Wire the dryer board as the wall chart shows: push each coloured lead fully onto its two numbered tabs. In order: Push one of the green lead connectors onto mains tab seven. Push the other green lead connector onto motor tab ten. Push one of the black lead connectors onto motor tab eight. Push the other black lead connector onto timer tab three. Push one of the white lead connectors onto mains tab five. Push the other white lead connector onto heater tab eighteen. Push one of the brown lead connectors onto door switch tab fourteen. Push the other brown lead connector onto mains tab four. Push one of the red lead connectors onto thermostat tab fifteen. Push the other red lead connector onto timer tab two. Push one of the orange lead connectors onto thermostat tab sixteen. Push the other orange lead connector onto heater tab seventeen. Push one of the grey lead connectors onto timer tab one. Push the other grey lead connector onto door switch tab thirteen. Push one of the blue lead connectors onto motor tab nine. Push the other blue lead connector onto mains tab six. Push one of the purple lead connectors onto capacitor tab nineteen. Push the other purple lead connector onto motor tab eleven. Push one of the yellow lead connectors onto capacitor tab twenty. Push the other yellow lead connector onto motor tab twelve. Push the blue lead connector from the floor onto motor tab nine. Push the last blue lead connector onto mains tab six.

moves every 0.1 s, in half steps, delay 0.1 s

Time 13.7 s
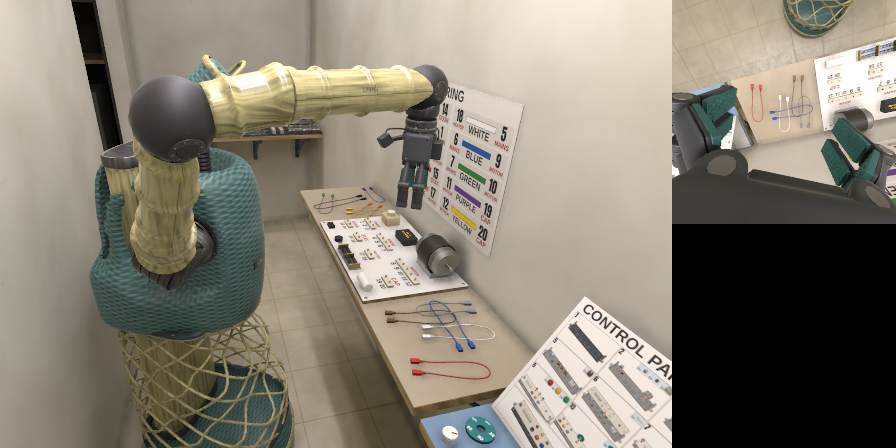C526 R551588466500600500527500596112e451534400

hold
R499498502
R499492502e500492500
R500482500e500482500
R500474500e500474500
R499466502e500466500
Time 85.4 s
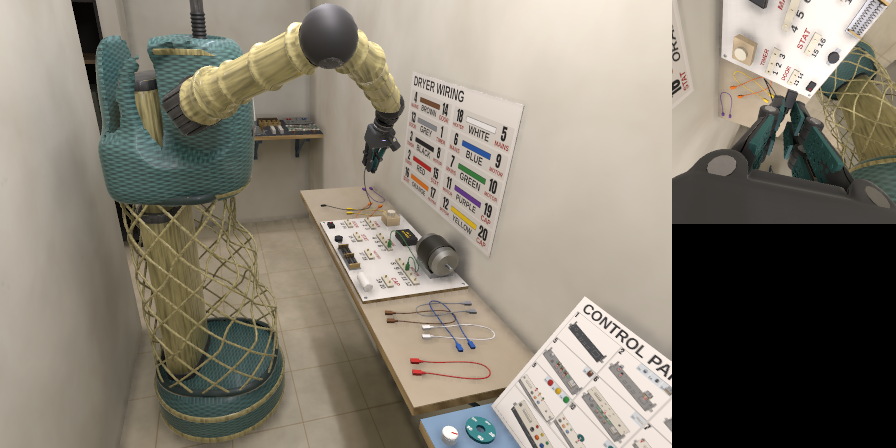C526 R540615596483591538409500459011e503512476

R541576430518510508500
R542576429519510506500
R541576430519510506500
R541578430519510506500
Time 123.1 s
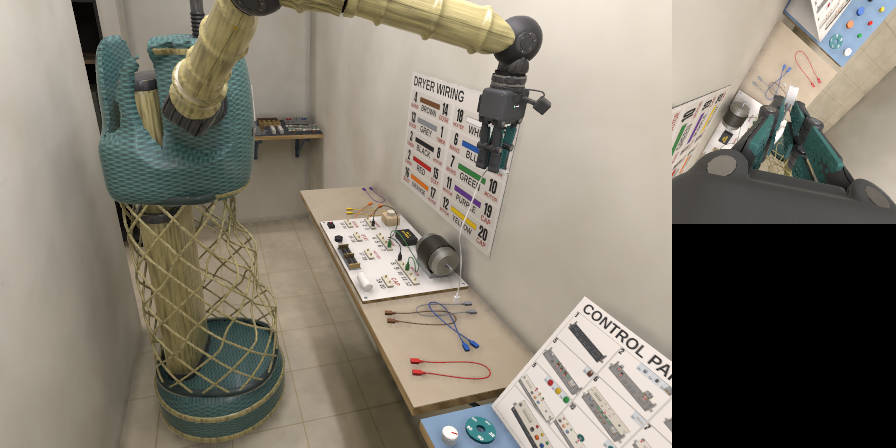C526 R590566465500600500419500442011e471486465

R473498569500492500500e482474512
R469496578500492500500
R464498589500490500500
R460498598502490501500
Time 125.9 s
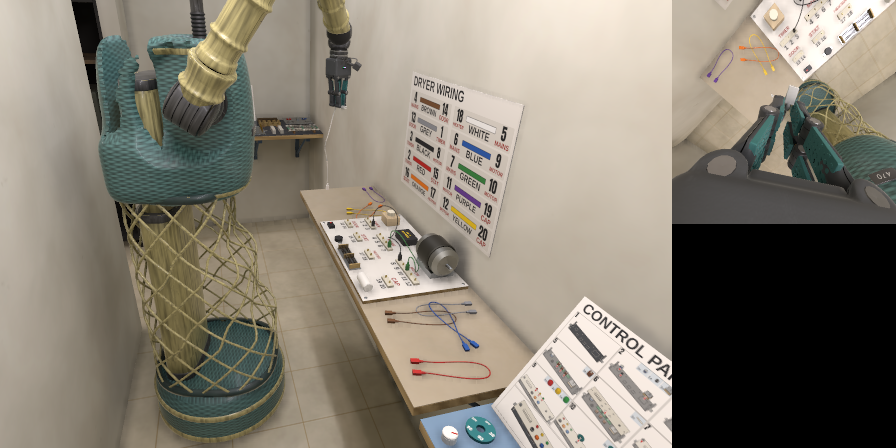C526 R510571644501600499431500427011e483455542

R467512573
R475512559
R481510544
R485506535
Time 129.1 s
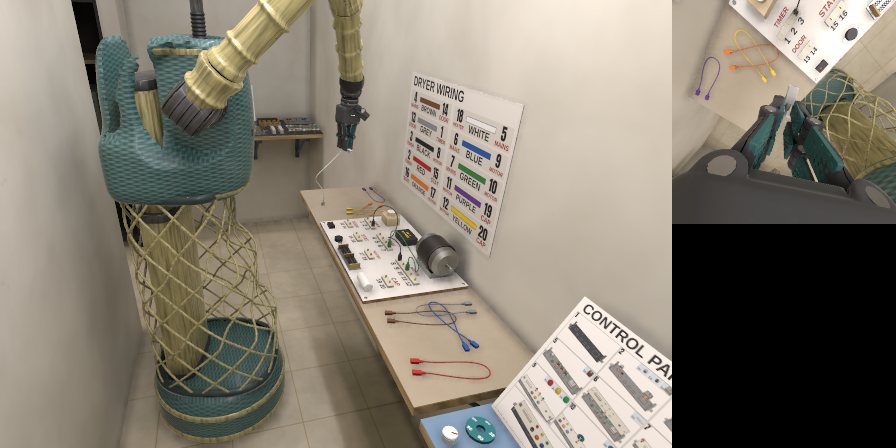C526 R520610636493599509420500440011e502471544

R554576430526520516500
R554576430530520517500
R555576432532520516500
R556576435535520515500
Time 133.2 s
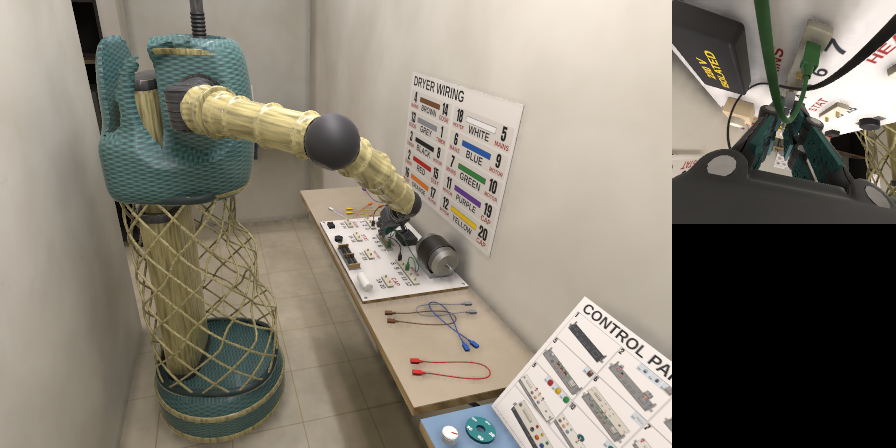C526 R554667586482570569403500474011e507558466

R501502498
R501508498
R500512500
R500514500
R500518500
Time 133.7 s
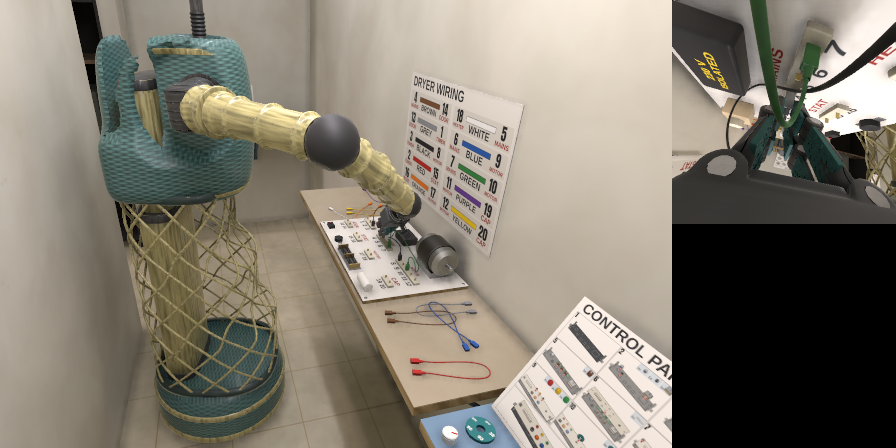C526 R554668586482570569403500474011e507559466

R499520502
R499524502
R498524504
R498528504
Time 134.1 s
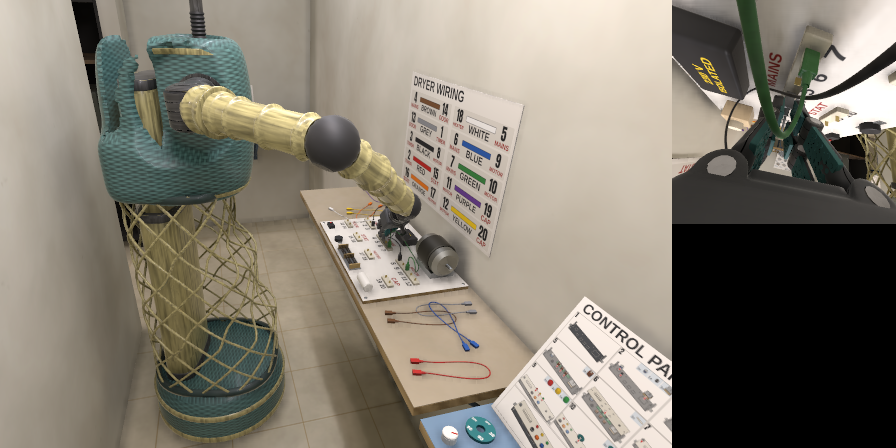C526 R554669586482570569403500474011e507560466

R502502501
hold
hold
hold
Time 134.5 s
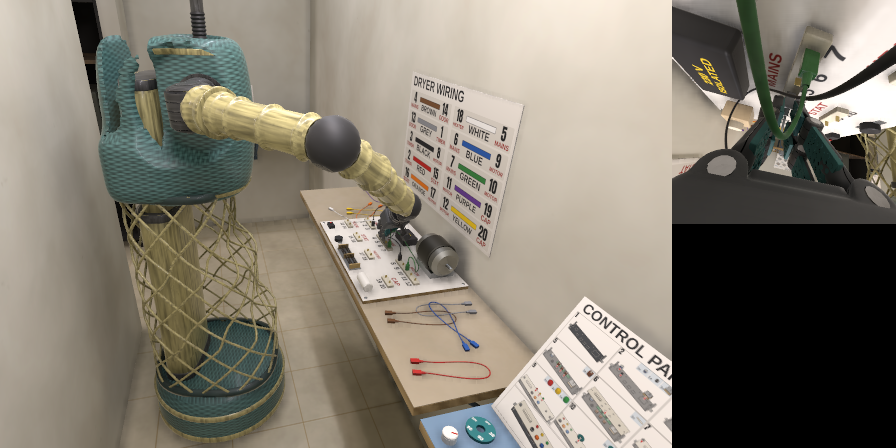C526 R554669586481570568403500474011e507559466

hold
hold
R500500500
R500498500
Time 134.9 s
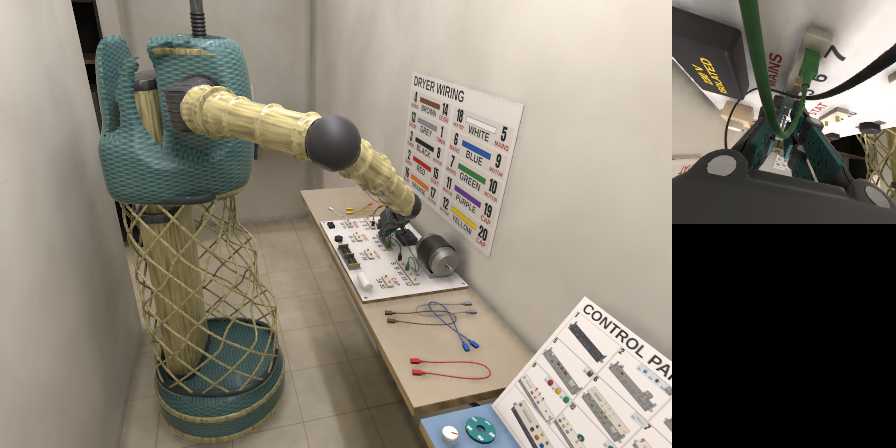C526 R554669586481571568404500474011e507559466

hold
hold
R500498500498500499515
hold
R500498500500500500500
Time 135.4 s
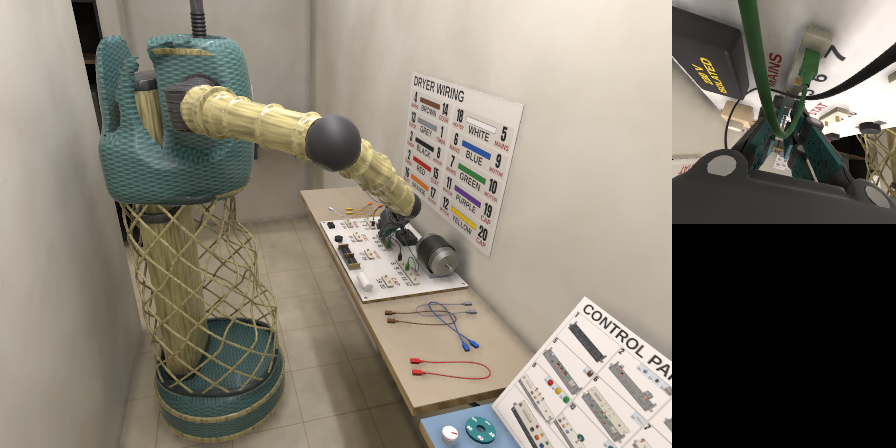C526 R554669586482571568403500474011e507559466

hold
hold
hold
R498492504498496499500
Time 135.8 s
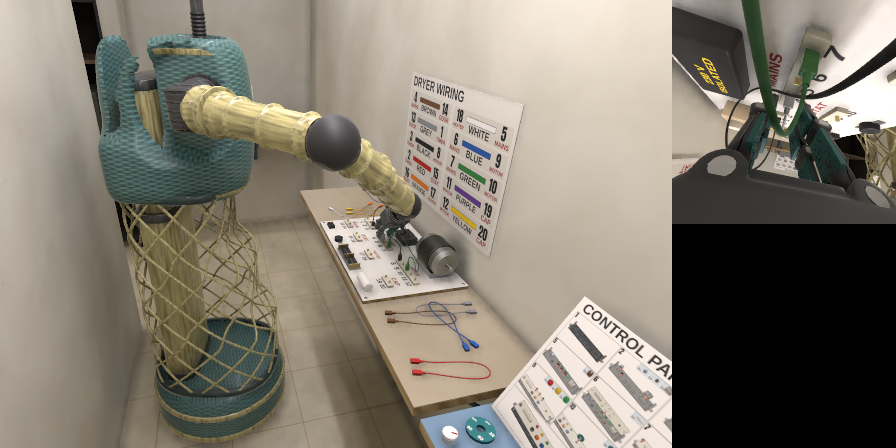C526 R554669585482571568403500474026e507559466

R495478507494490498500
R490456513489480495500
R484434522483466493500
R478430532480448491500
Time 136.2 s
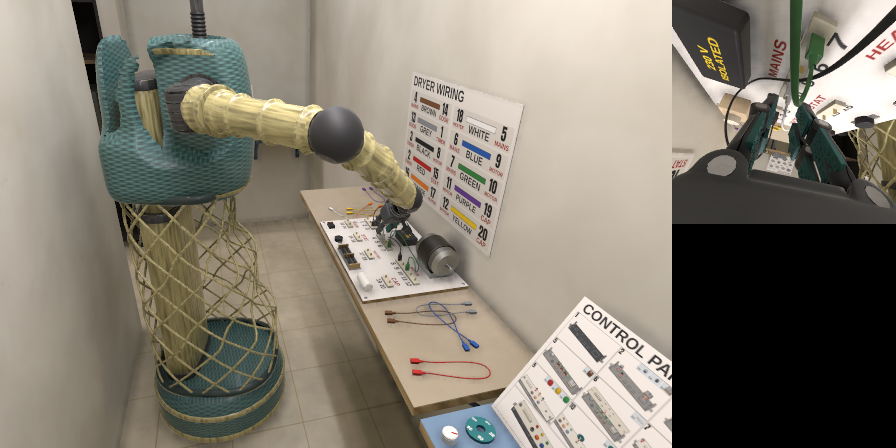C526 R553664587478574564406501466026e509553469

R470446539479432489500
R468468545481424488500
R467484547486422487500
R467494547490422487500
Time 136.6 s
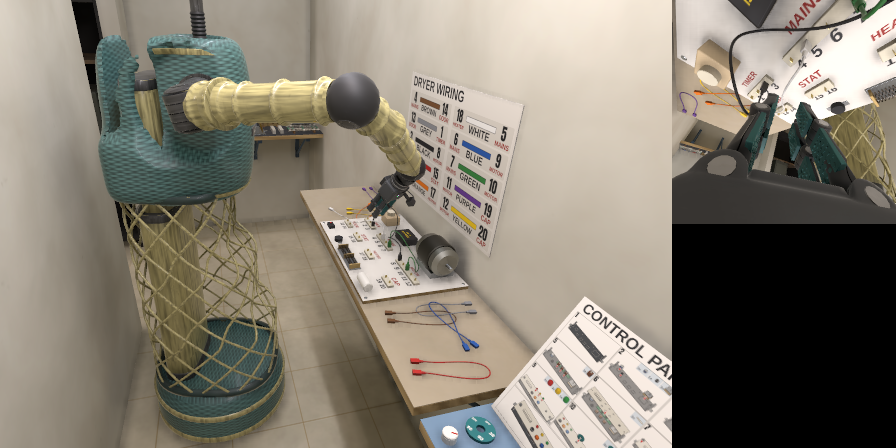C526 R547653594461584538431501428026e518539485

R465500546493422486500
R464504548494422484500
R466506549496422485500
R469504548499422487500
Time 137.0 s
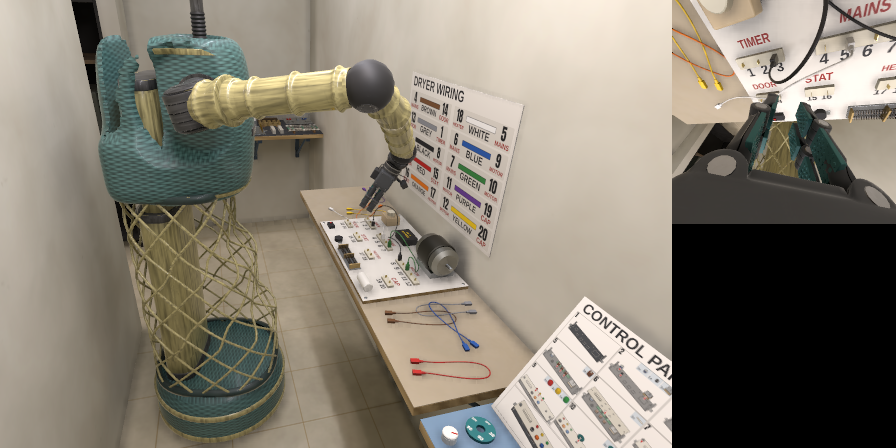C526 R540652604457590509482501402026e527535505

R469504548502422486500
R467504547504422485500
R467504547506422485500
R469504548507424488500
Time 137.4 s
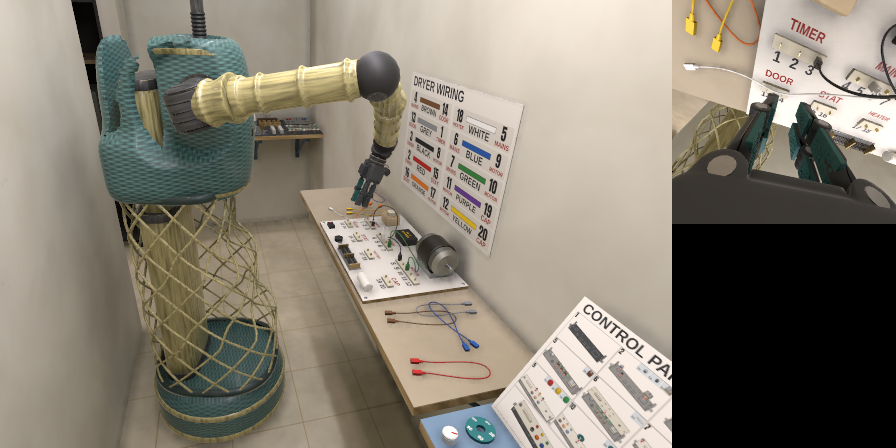C526 R533653615469594487541501409026e532532524

R471504548509424489500
R468504549511424490500
R468504549512424492500
R468506549513422495500
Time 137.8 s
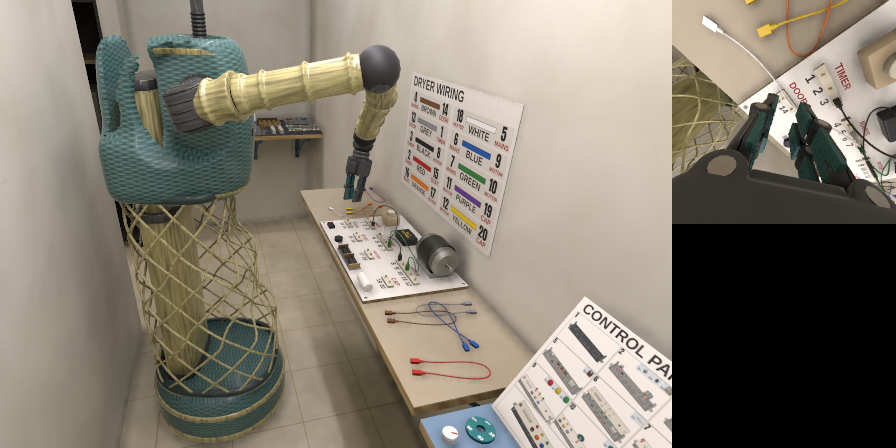C526 R527654625487597480584500446026e534530538

R469510548514422497500
R470514546515422500500
R470518544515424500500
R476530535513428501500
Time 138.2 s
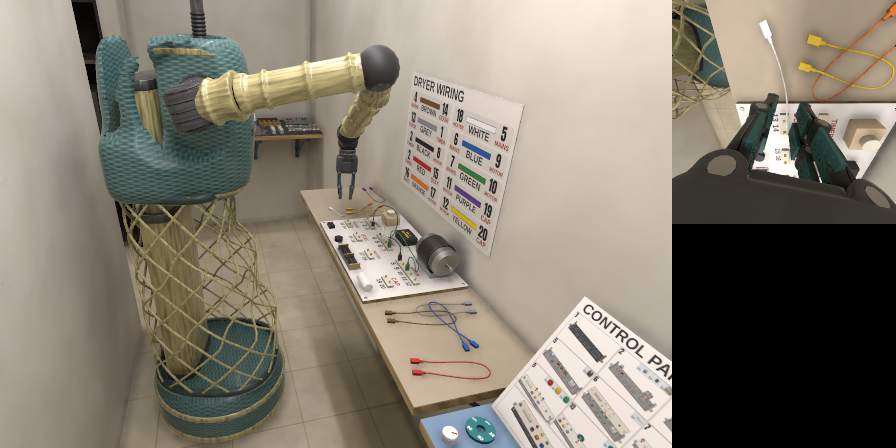C526 R520657636500599487600501503026e535531545

R483548525507434503500
R493554512504450502500
R498544504502466501500
R498526499500482500500
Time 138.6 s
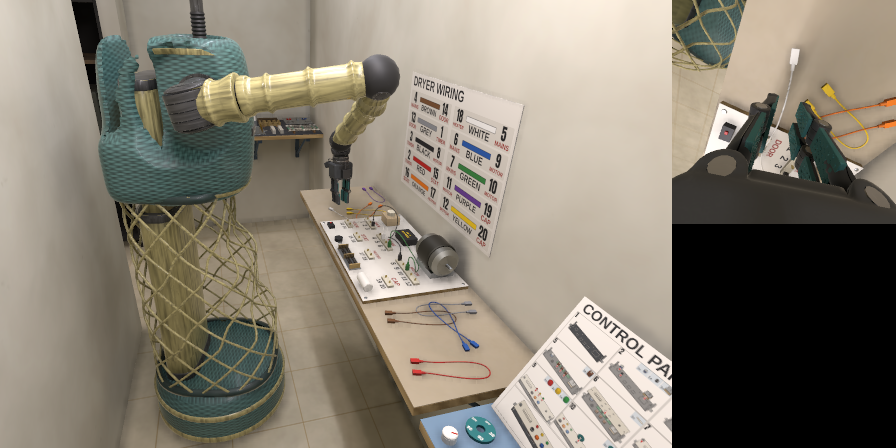C526 R516666641503600494587500549026e536537550

R498510499
hold
hold
R495508511502498501500
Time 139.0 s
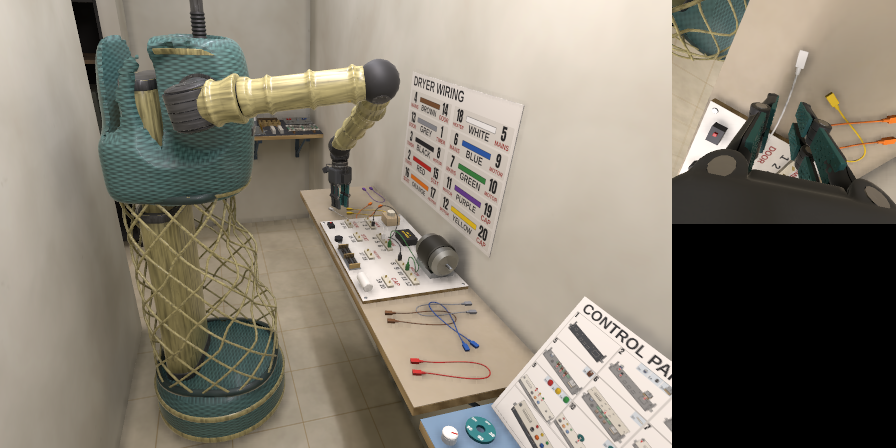C526 R516669641504600494583500556026e537539551

R488518523500494500500
R483522530500494500500
R483522530500496500500
R484520528500496500500
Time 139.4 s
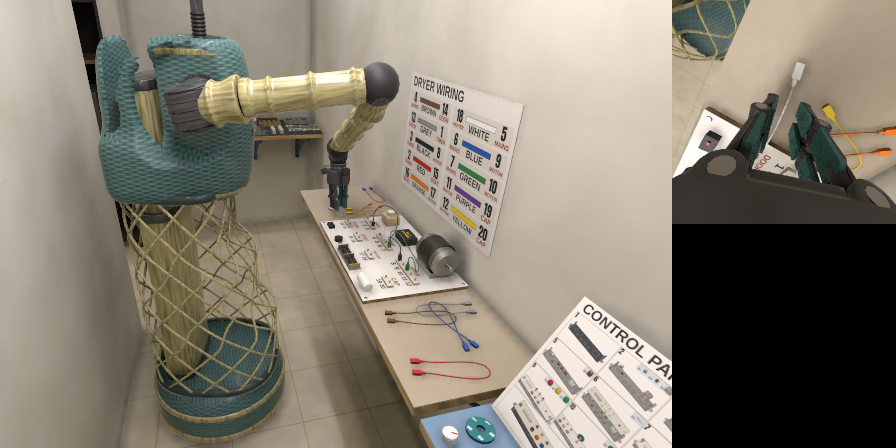C526 R514672645504600495581500559026e537542556

R485520524501494498500
R491522516
R495522507
R500518500
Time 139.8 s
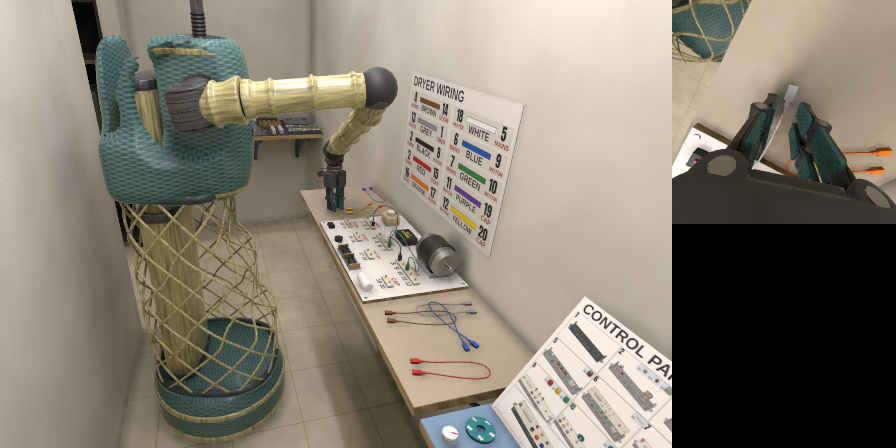C526 R511677650505600495579500561026e537546562

R501512498
hold
R500506500500500500487
hold
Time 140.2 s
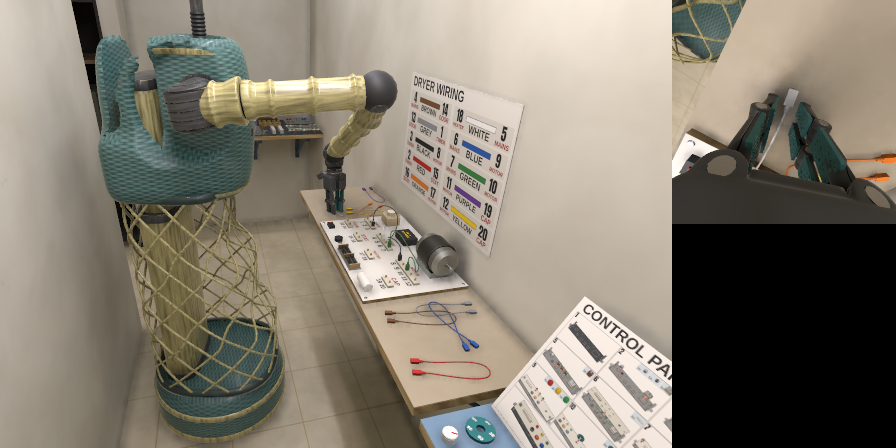C526 R511679650504600495579500561026e537548563

hold
hold
R500504500500500500497
hold
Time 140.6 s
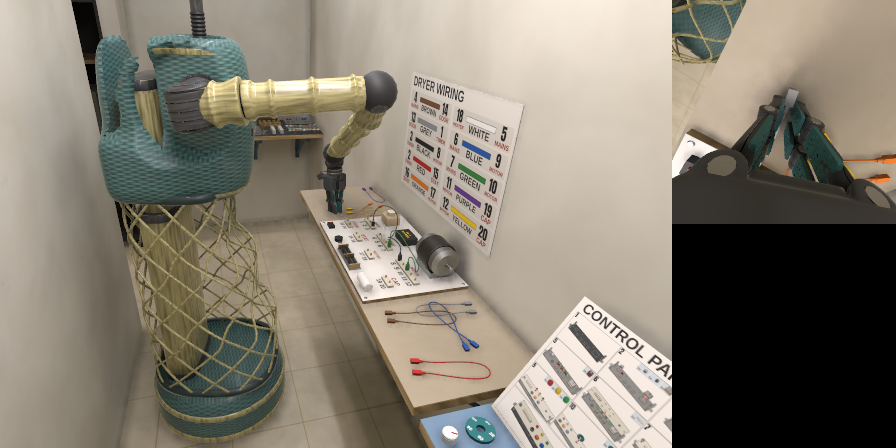C526 R511679650504600495579500561013e537548562

R500504500498500499497
hold
hold
hold
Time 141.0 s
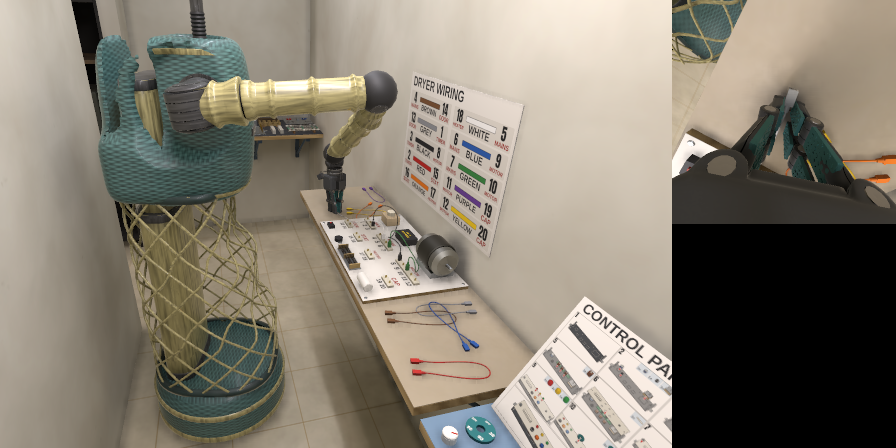C526 R511679650504600495579500561011e537548562

R504494495499504497500e501500494
R507480490497506497500
R513456480494512498500
R520434469493518495500
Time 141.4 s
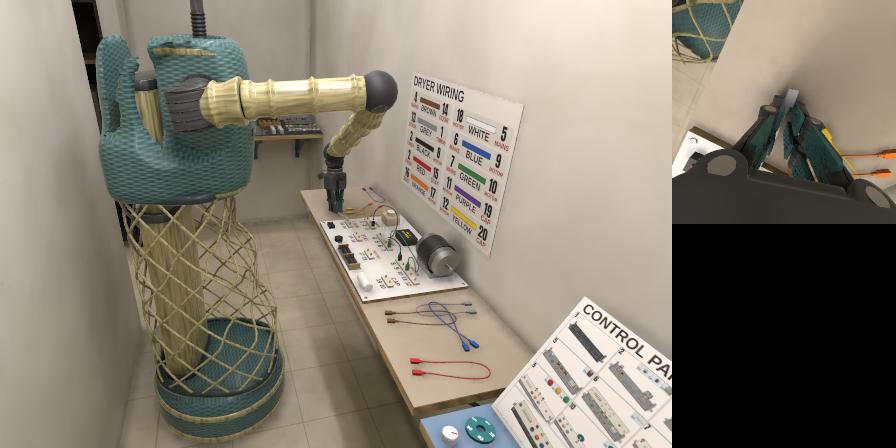C526 R512678649505600494580500559011e537547561

R526410459490522493500
R530394450487526494500
R534384445485530494500
R536386437485530494500
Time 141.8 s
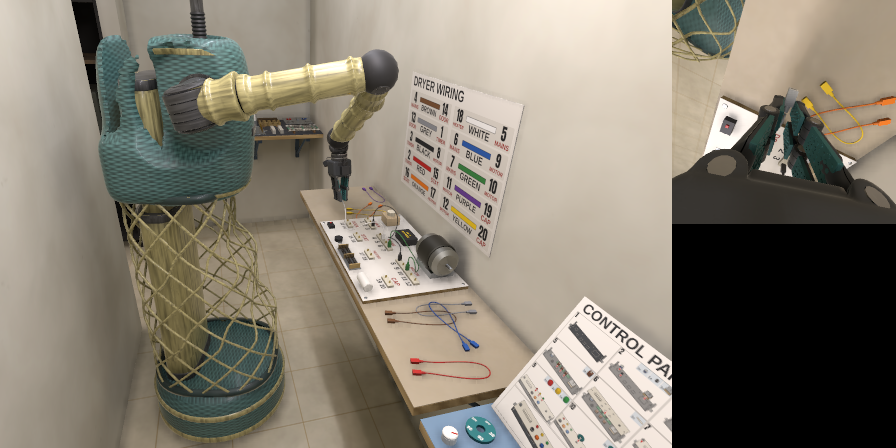C526 R517659641507599487589500546011e535531553

R536396422483524495500
R537412403480520496500
R536436387480512496500
R535454373480506496500e470452418
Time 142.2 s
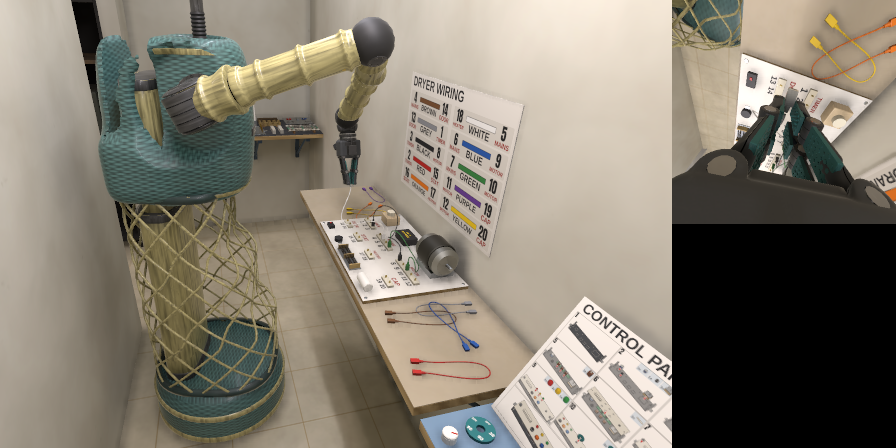C526 R525637624508596474596500528011e529513540

R532466370480502496500e470464418
R533470368480500496500
R533470368480500496500
R532468370481500494500
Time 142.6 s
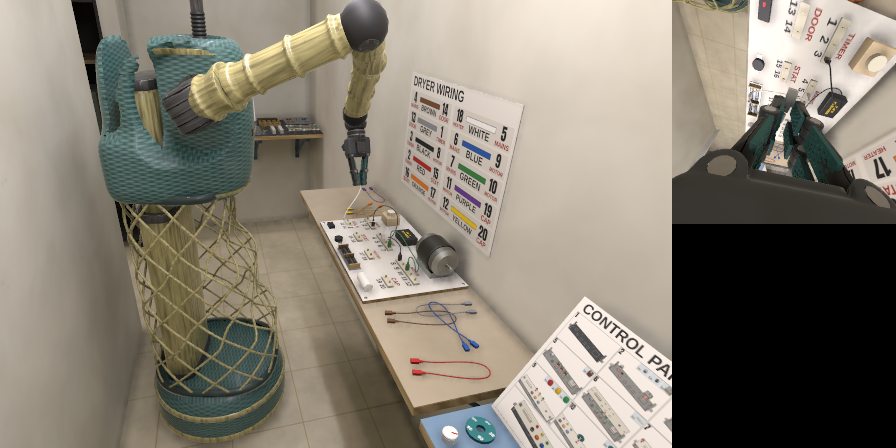C526 R532629596511592461597500526011e522503522

R533468368481500494500
R531470367480500496500
R533470368478500495500e456476431
R531478372478500495500e461484438
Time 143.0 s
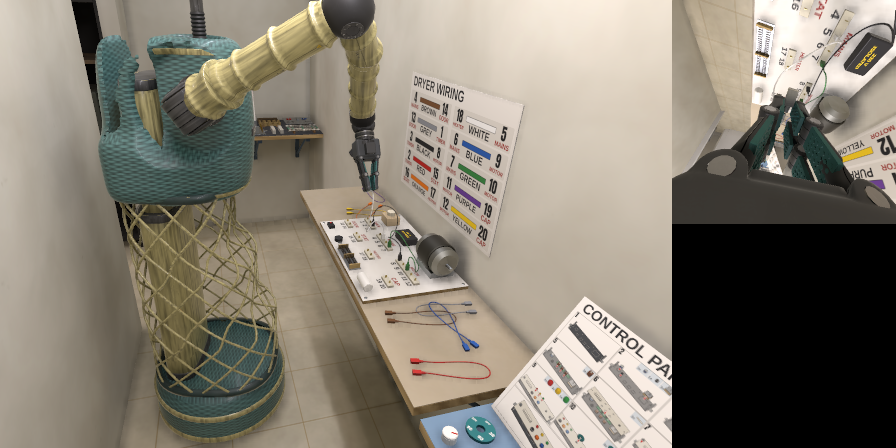C526 R539622568514586450597500526011e512496505

R526518389478500495500e487506464
R522562414480500496500
R513602460483500495500
R503624499486500496500
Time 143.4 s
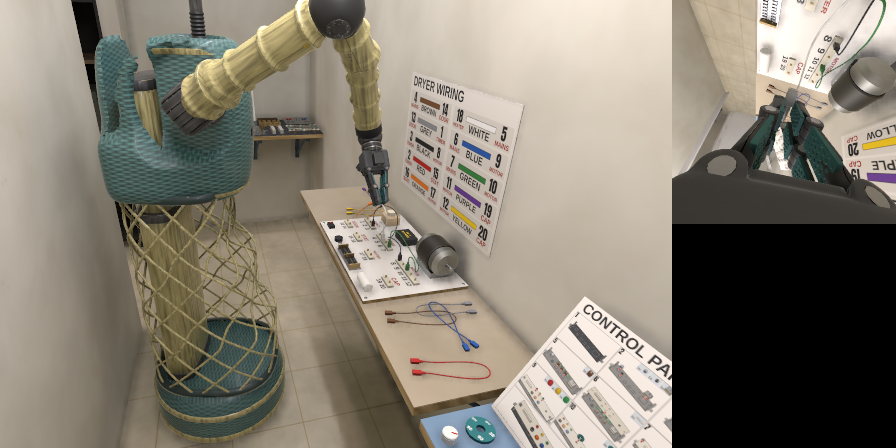C526 R544625544516577439597500526011e508498496

R495632522490498498500e577596568
R493628525493498497500
R491610527
R491584527
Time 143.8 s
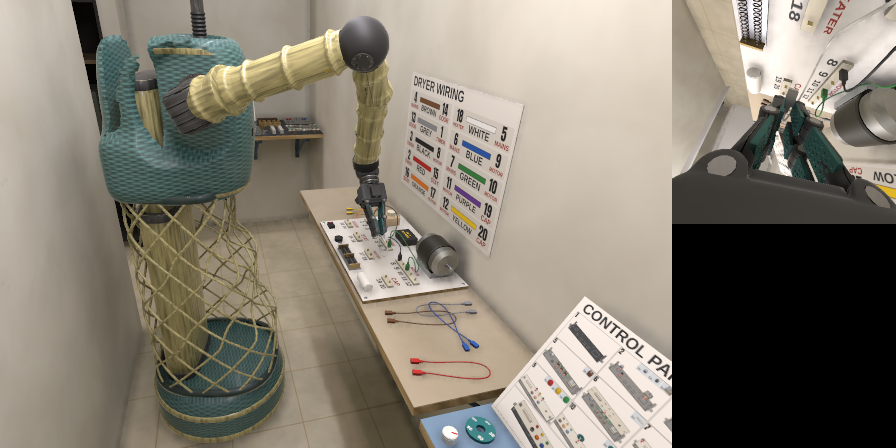C526 R544652545518571432597500526011e524517510

R492554525
R492532518500500500500
R496514509
R499504502
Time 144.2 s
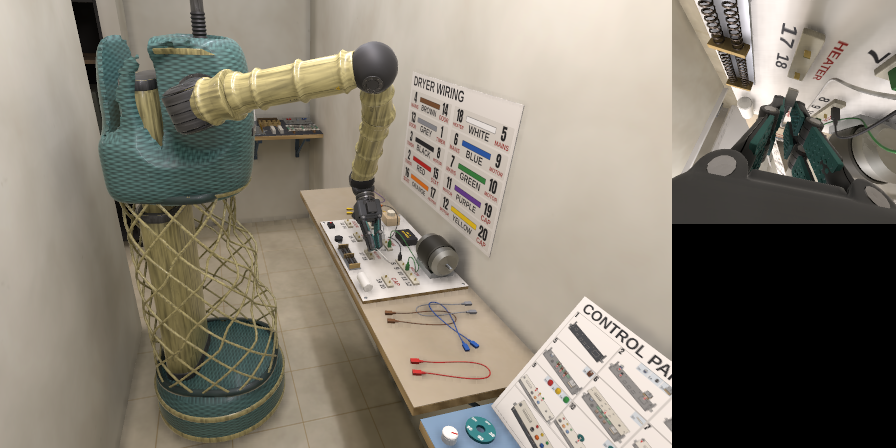C526 R543666550518571432597500526011e530527518

hold
hold
R500504500
R500510500
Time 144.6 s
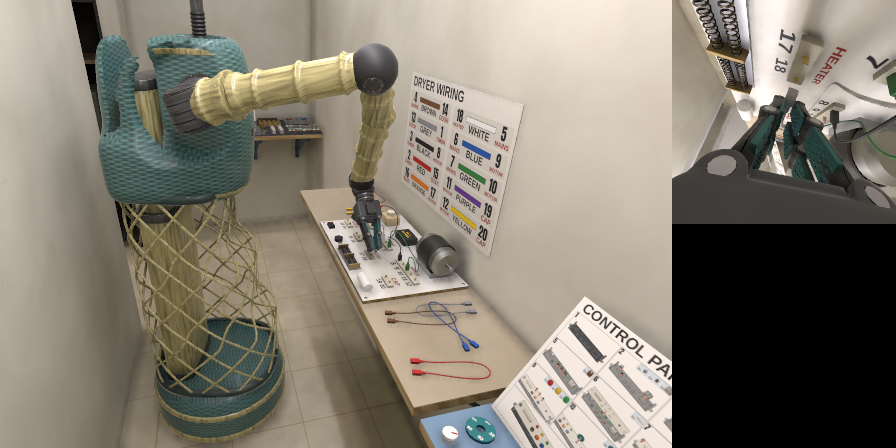C526 R543666550518571432597500526011e530528519

R499510502
R498506504
R498504506
R499502508
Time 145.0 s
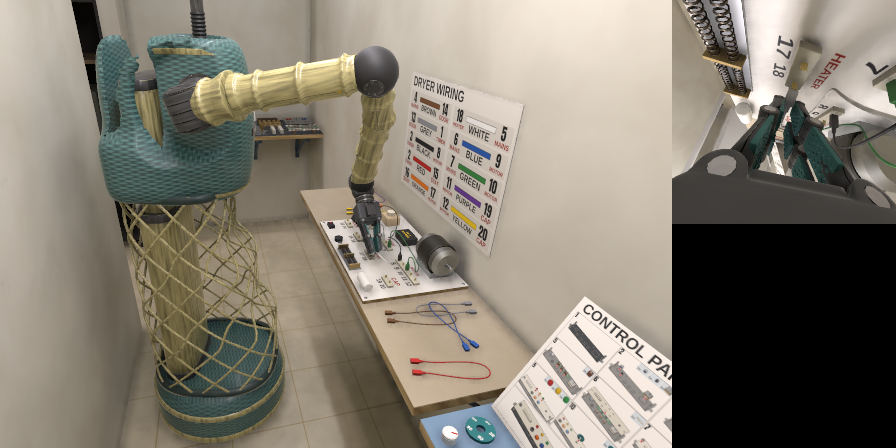C526 R542668551518571432597500526011e531529519

R498500510
R496500514
R496498515
R495498517502498501500
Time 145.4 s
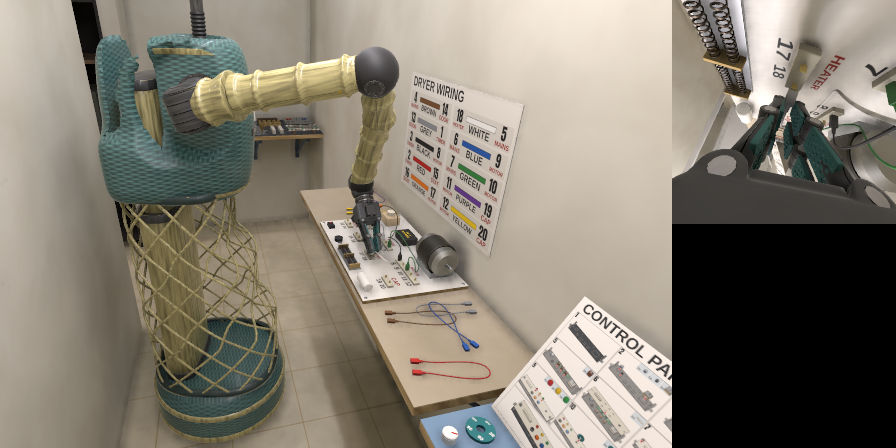C526 R542668551518570431597500526011e531530521

R495498517502498501507
R495500517
R496502515
R496504514
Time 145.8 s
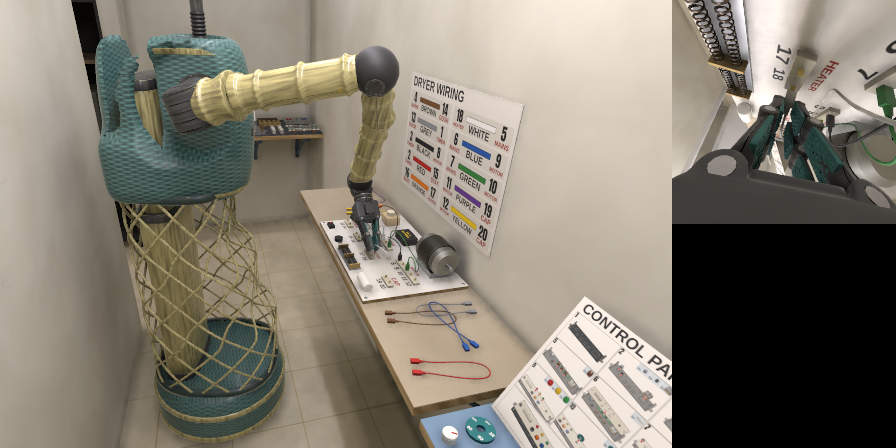C526 R542667553519570431596500527012e531530523

hold
hold
hold
hold
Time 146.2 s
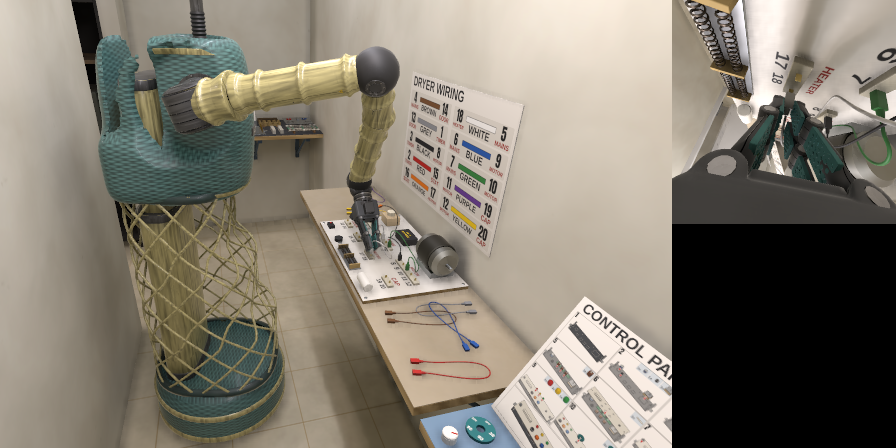C526 R541668555519570431596500527012e532530523

hold
hold
R498502504502500501490
hold
hold
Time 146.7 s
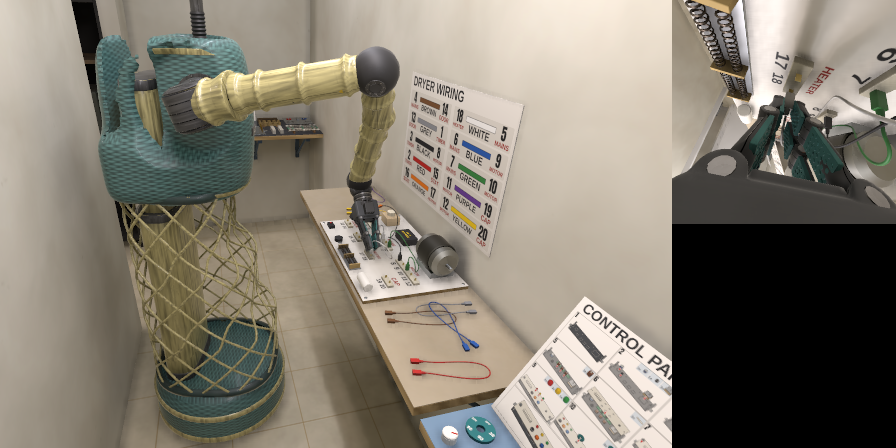C526 R541668555519570431596500527011e532530523

hold
R498504504
R499508502
R499512502
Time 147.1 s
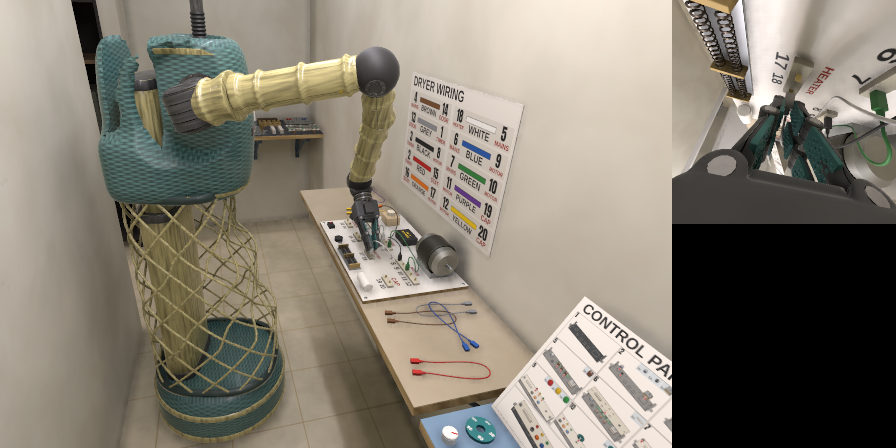C526 R541668555519570431596500527011e532530523

R499516502
R500518500
R500520500
R501520498
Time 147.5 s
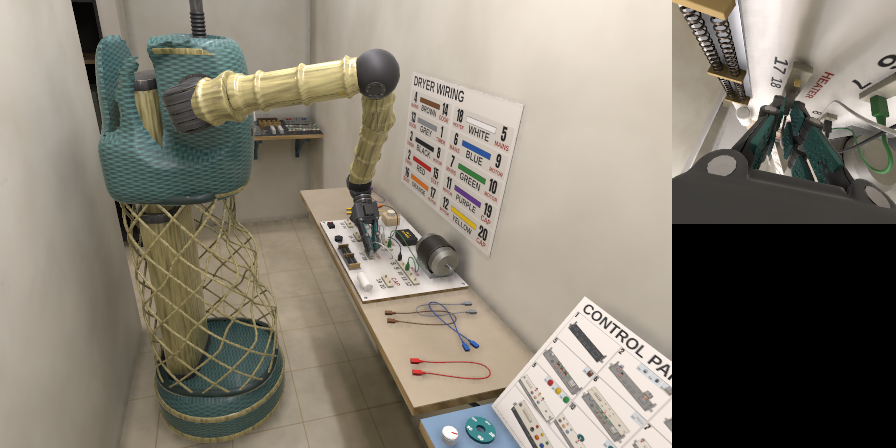C526 R541669555519570431596500527011e532531524

R501524498
R502530496
R503502499502500501500
hold
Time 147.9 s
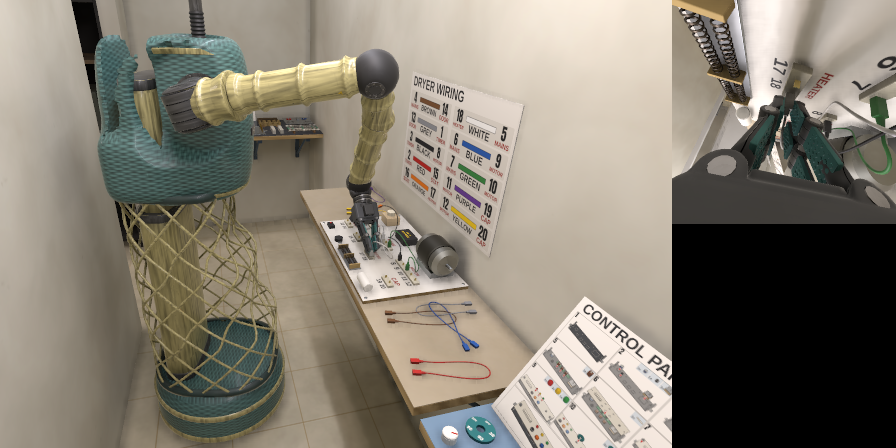C526 R541670555519570431596500527011e532532524

hold
hold
hold
hold
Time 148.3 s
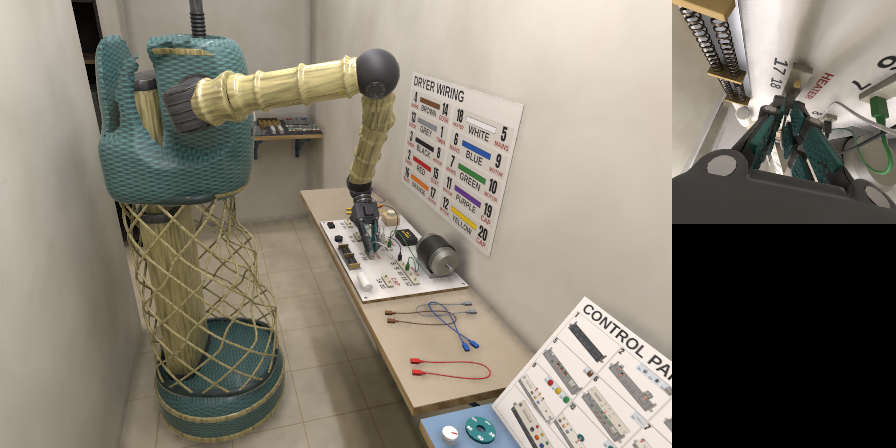C526 R541670555519570431596500527011e532531524

R500500500502500501500
R500498500
hold
hold
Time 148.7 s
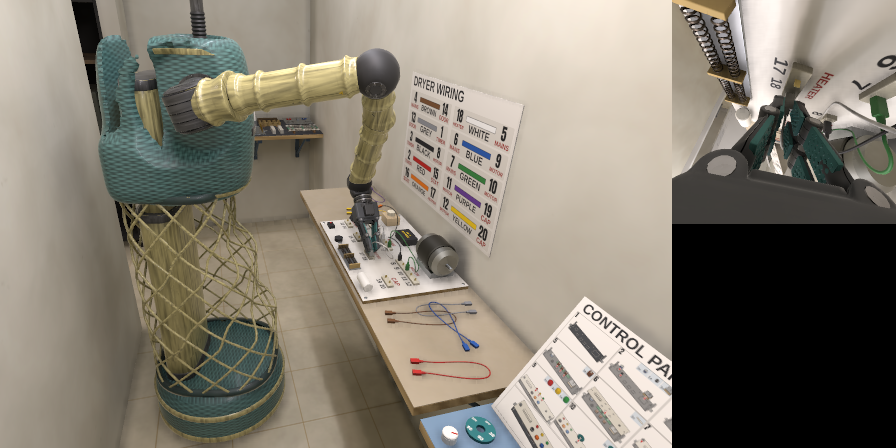C526 R541670555519571432596500527011e532531523

R499498502500500500515
hold
hold
hold
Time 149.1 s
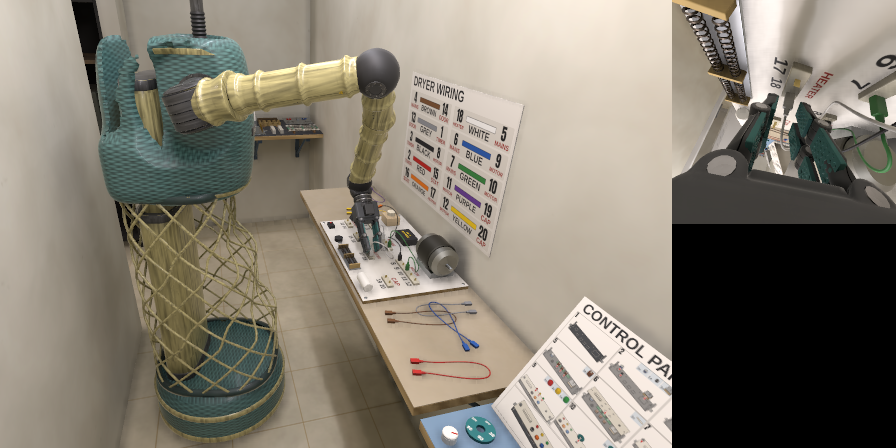C526 R541669555519571432596500527026e532531523

R498496506
R496486514
R491466531504500500500
R485442550514500504500
R483432554529502508500
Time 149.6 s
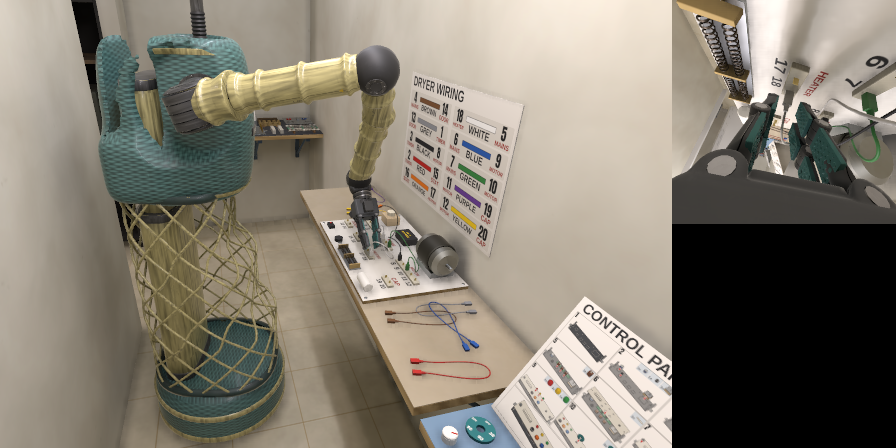C526 R541666558519572433596500527026e531528524

R488434543546502513500e453438401
R495440526558506516500e436446366
R508450497562520513500e422446362
R522460468557540509500e417448375
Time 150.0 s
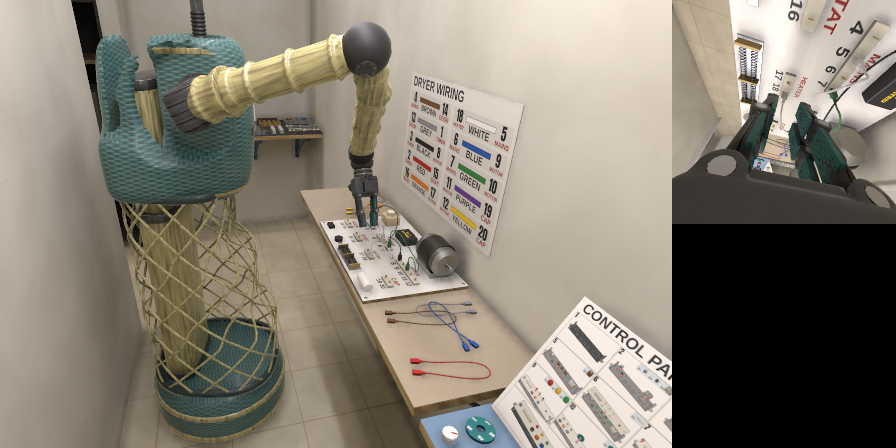C526 R538652568511590458597500525026e522516506

R540478437538558503500e431478392
R553496412520572500500
R561510398509576499500
R561512393504578500500
